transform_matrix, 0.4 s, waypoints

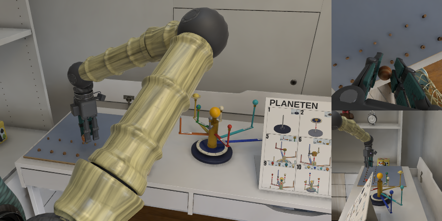R 685 -41 97, 0 0 -100, -77 -64 0, 29. Camera -195 -419 669, 88 10 -46, 11 -99 0
matrix: 0.638 -0.770 0.000 0.685 -0.770 -0.638 0.000 -0.041 0.000 0.000 -1.000 0.097; gripper: 0.029

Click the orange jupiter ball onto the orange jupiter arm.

matrix: 0.638 -0.770 -0.001 0.726 -0.770 -0.638 -0.004 -0.193 0.003 0.003 -1.000 0.149; gripper: 0.019
